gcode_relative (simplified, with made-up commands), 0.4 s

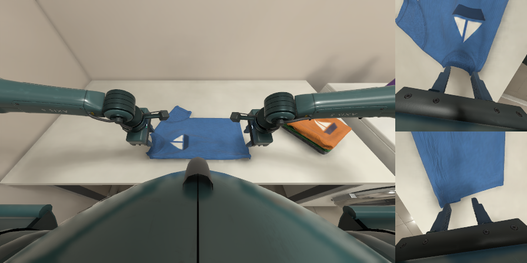R 398 -194 890, 27 -1 -96, 96 0 27, 46. L 396 180 897, 26 0 -96, -96 -1 -26, 46. Base. Head 0 52. Camera 105 0 1304, 62 0 -79, 0 -100 0

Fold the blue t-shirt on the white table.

T1 G91 G1 X39.5 Y0.1 Z-0.4 A0.0 B5.7 C-0.2 S46.2
T2 G91 G1 X39.8 Y-0.2 Z-1.3 A0.1 B5.6 C0.0 S45.9
